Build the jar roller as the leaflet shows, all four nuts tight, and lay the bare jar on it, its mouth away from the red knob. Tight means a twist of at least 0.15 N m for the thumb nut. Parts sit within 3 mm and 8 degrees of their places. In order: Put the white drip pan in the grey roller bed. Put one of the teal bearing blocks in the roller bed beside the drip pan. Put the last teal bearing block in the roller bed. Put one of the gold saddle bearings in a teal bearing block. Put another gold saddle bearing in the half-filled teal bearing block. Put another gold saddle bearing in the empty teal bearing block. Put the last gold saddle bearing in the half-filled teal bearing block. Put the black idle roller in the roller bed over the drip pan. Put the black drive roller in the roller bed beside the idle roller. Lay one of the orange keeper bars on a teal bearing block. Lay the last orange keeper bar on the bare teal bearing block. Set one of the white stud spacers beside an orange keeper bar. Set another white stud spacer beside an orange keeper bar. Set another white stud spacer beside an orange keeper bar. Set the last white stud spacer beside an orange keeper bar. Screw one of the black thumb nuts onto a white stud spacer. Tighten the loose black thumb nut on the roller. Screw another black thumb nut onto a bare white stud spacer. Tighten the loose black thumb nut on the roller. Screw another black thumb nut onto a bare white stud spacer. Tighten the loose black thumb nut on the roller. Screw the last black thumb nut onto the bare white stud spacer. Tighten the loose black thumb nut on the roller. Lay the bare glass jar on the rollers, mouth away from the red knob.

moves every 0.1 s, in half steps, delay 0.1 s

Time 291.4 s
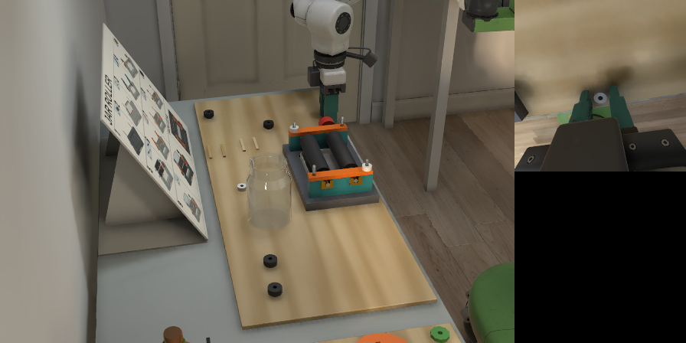C532 R538697613500600500483500599028e594624672

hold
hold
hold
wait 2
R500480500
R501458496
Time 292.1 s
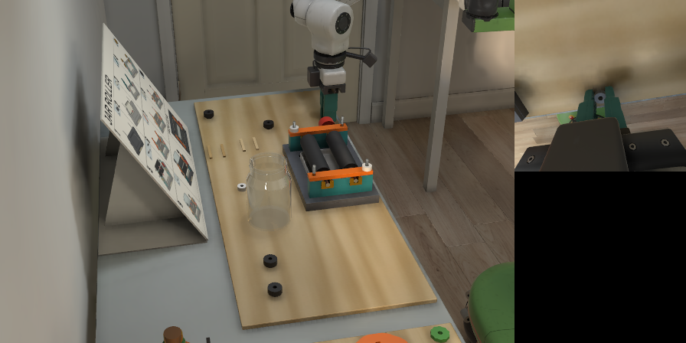C532 R537697613500600500483500599016e594624672

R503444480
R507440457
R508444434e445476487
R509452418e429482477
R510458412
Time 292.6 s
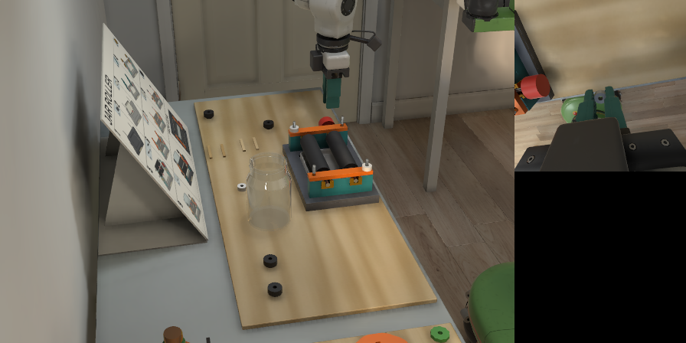C532 R538684605500600500483500599016e588616671

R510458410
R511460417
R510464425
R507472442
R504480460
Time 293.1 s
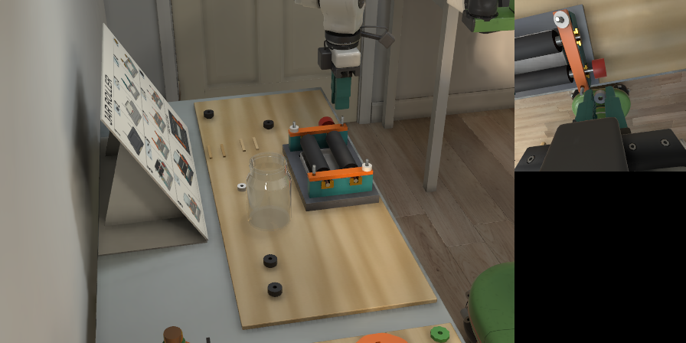C532 R541673583500600500483500599017e567610661

R501490480
R501496492
hold
hold
hold
R500514500
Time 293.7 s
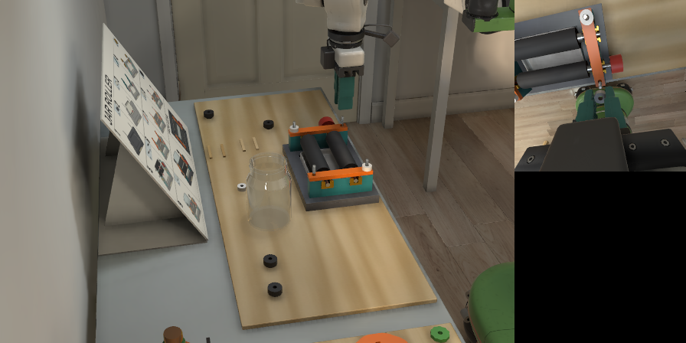C532 R541670578500600500483500599016e562609658

R500528500
R500530500
R500522500
R500520500
R500522500
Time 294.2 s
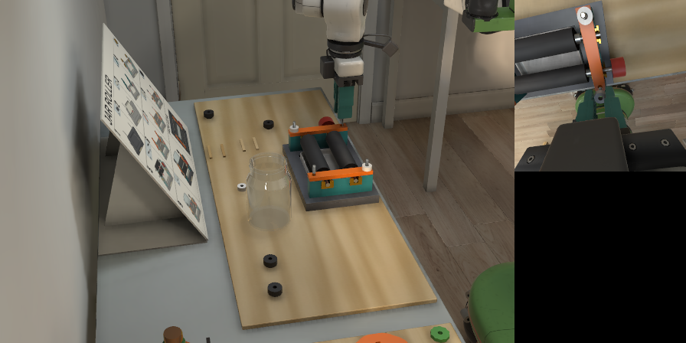C532 R541676578500600500483500599016e561612658

R500524500
R500522500
R502514500
hold
R500500500
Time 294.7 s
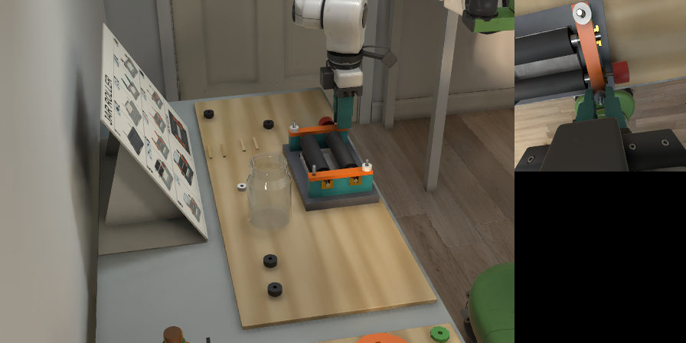C532 R541681578500600500483500599016e561615658

hold
hold
R500500500500500500510
R500500500500500500506
hold
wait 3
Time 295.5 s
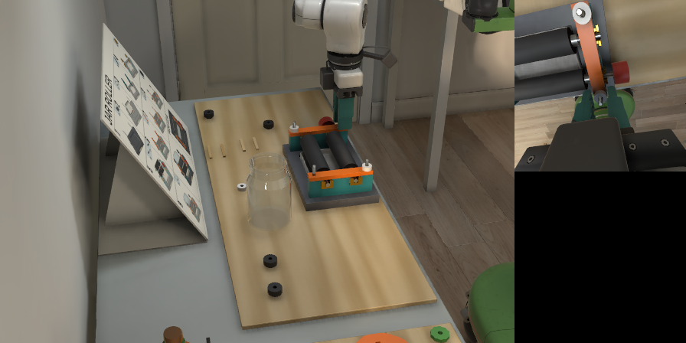C532 R541681578500600500483500599022e561615658

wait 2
R500476500
R498450500
R487428494
R470424487
R441456475
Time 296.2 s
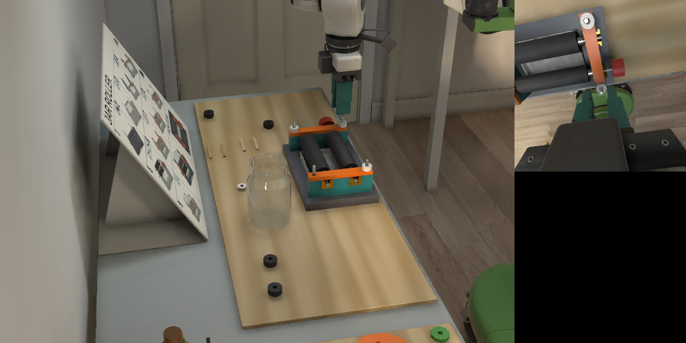C532 R539670577500600500483500599022e561610657

R415498462500500500503
R402524456
R399530458
R399532458
R399530458
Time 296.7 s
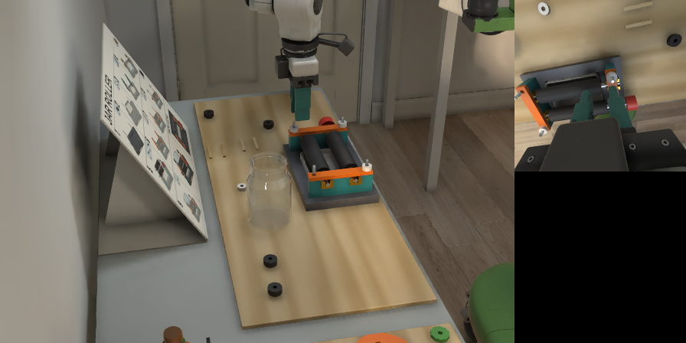C532 R517671568501600500483500599025e547609646

R400530456
R399532458
R399532458
R401532458500500502503
R407536461
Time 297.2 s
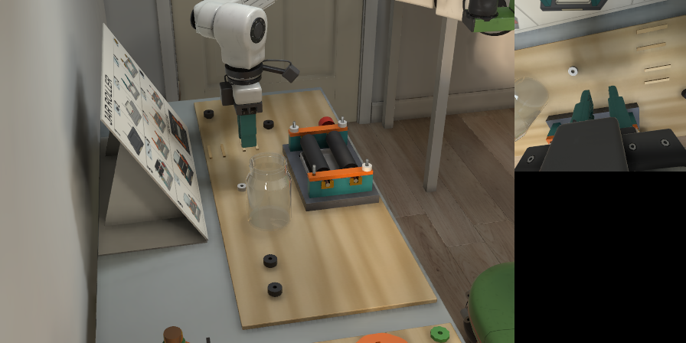C532 R491679556501600500483500599025e534615629

R418540465
R447544478
R477542490
R494528499
hold
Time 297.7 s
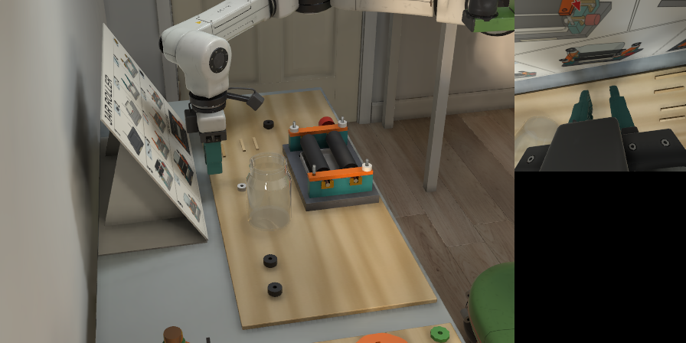C532 R477689551501600500483500599028e527621615

hold
hold
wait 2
R515498494500512500500
R530500487500524500497
R542500480502536500500
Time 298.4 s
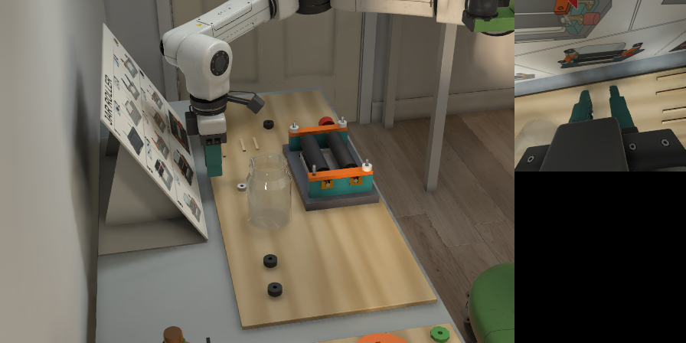C532 R477690550500600500486500599028e527622615

R548498477500540500500
R544498478500534500500e503506507
R530500487500526500500
R515500492
hold
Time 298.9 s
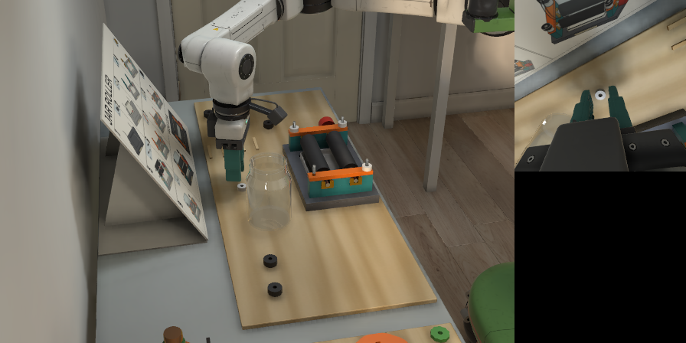C532 R488690545499600500516500599025e528622617

hold
hold
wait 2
R502514500500502500500
R500530498
R500536498
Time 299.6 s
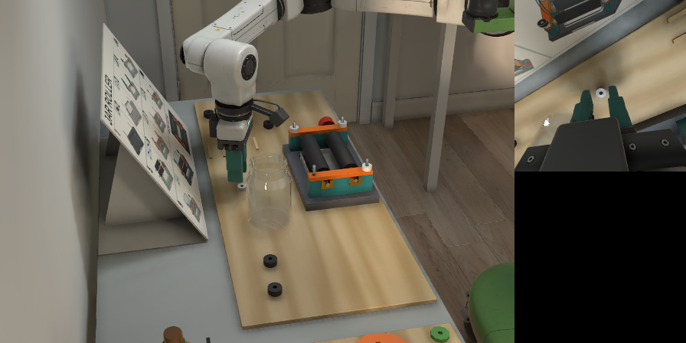C532 R488691545500600500518500598025e528622617

R500528500
R500516502
hold
hold
R502498500500500500484
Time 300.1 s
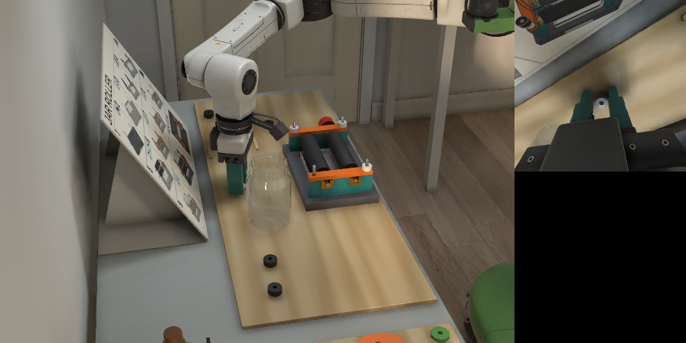C532 R488697545500600500518500598025e528626616

hold
R500500500
hold
hold
hold
hold
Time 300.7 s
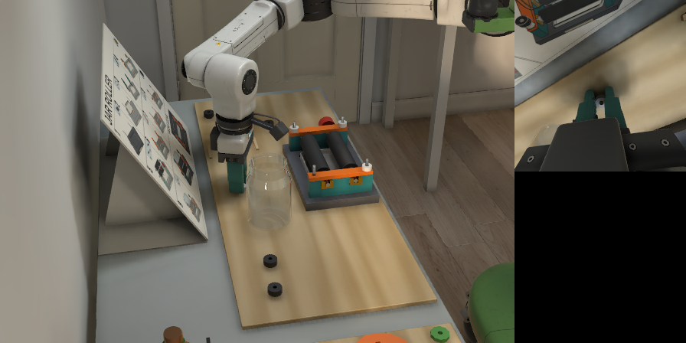C532 R488697545500600500518500598016e528626616

R500500500500500500493
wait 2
R500474500
R500446500
R504416499
R513402496
R539408486
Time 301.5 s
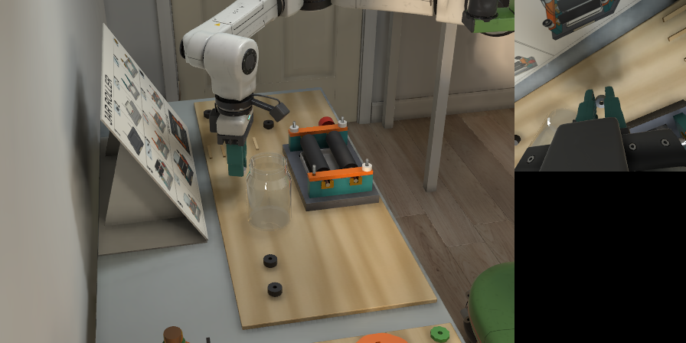C532 R489684545499600500518500598016e528620617

R569428474
R592452466
R603470461
R603480461
R597484464
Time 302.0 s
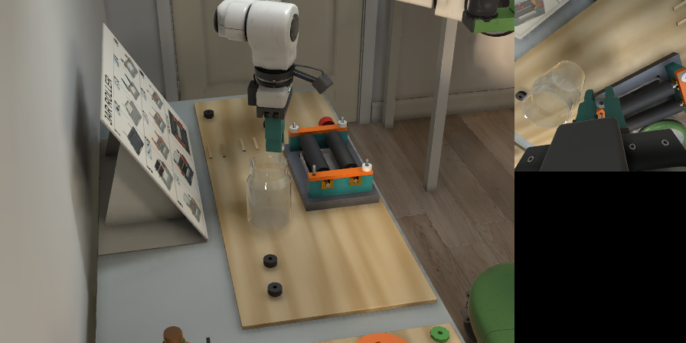C532 R509670537499600500518500598016e528610617

R571498475
R543514484
R517514493
hold
R500500500
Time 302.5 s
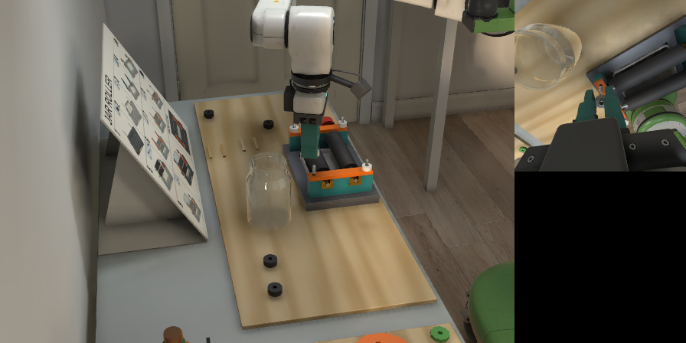C532 R522671532500600500518500598016e527609614

hold
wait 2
R500514500
R500526500
R500528498
R500522498
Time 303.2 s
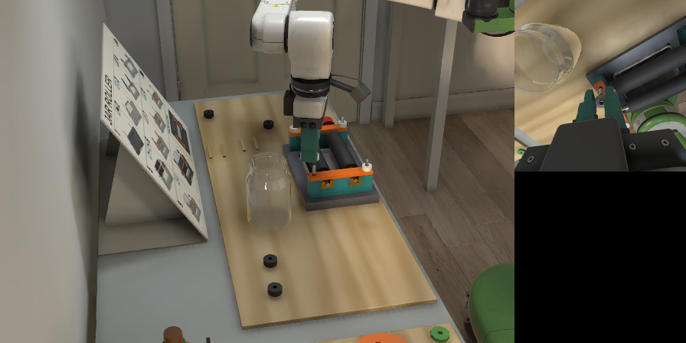C532 R522673532500600500518500598016e527610614

R500522500
R500522500
R500522500
R502522500
R502514500
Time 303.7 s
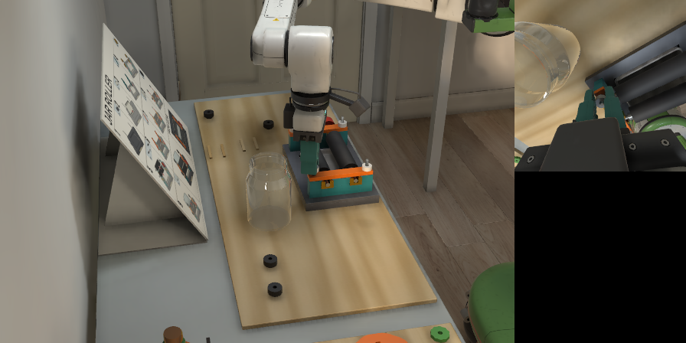C532 R522679532500600500518500598016e526614614

hold
hold
R500500500500498500510
R500500500500498500506
hold
hold
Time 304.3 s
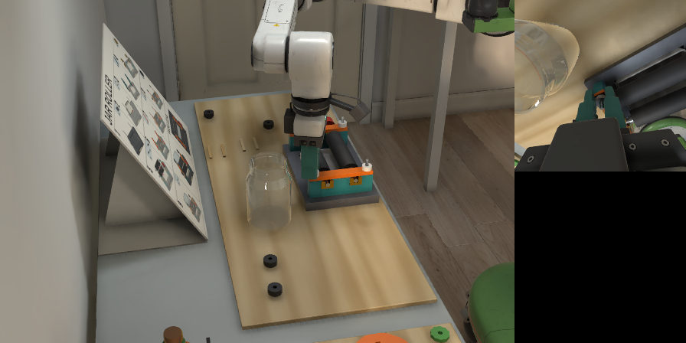C532 R522681532500600500518500598016e526615614

hold
hold
hold
hold
R500476500
R500452500
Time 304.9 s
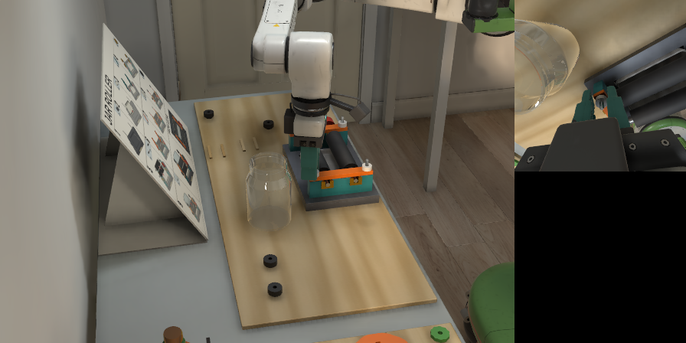C532 R522681532500600500517500598022e526615614

R500426498
R497414493500500500503e502460498
R487418470
R477436442500500498505
R468462418
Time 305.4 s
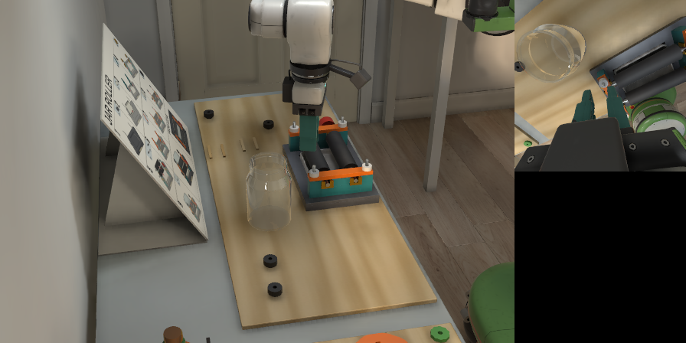C532 R521664529500600500517500598022e526606612

R462484409500500500505
R459498402
R459500402
R459504402
R460514407498502502504
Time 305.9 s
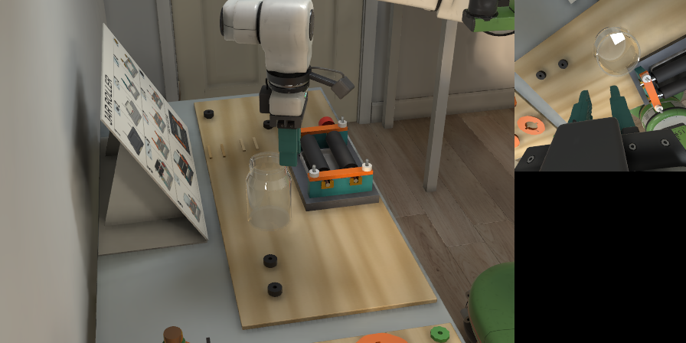C532 R511658506501600500517499598029e522604587

R466534420
R473556437500500502500
R483574463
R493582481
R497586495
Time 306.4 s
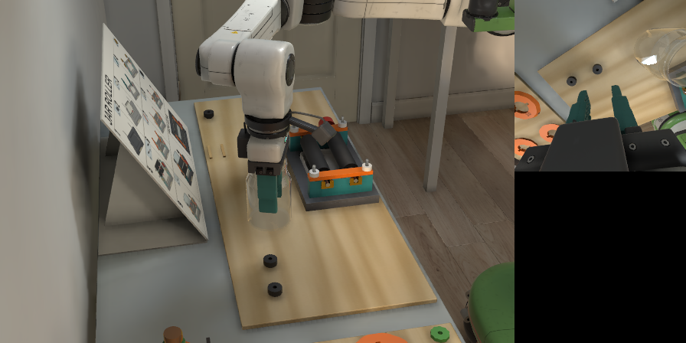C532 R503669487501600500518499598033e522610568

R500582498
R500566502
R500546502
R500524500
hold
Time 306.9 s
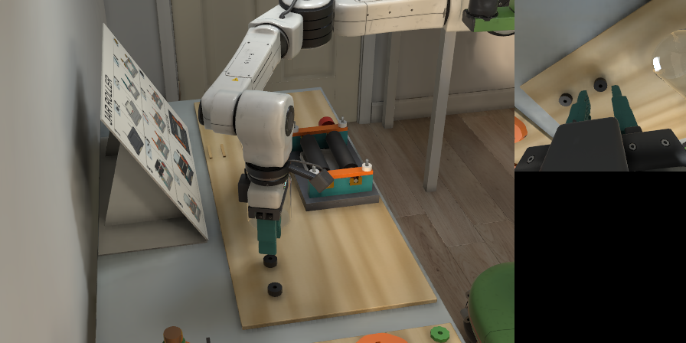C532 R503687487500600500518500598033e522620567

R500500500
hold
hold
R502516500
R502532500
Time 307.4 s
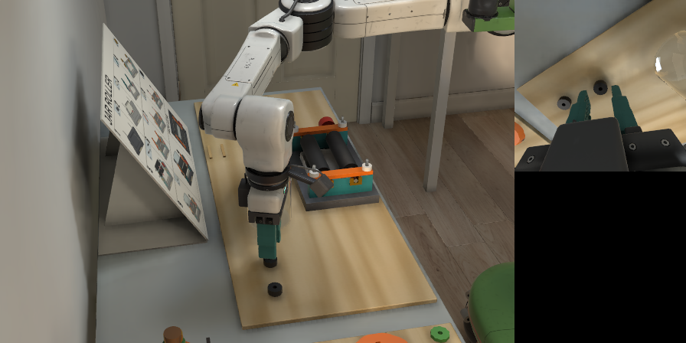C532 R503688487500600500518500598033e522620567

R500538500
R500532500
R500520500
hold
hold
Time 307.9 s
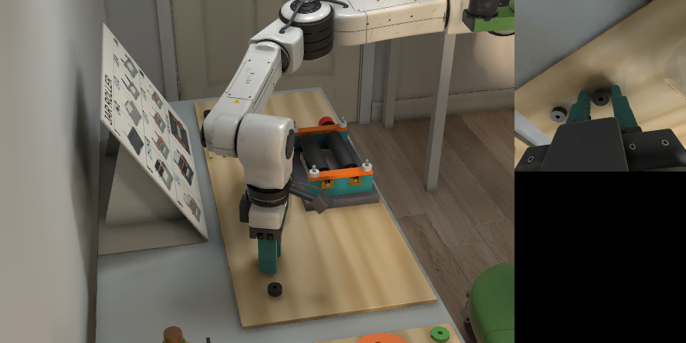C532 R503696487500600500518500598033e522625566

R500500502500500500480
hold
hold
hold
hold
hold
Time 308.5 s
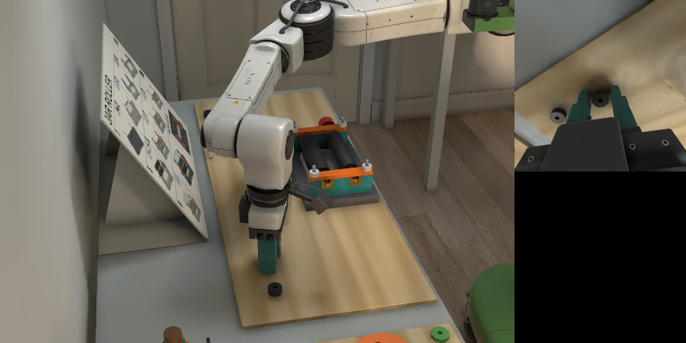C532 R503696487500600500518500598028e522625566

hold
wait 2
R502498500500500500490
hold
hold
R500500500
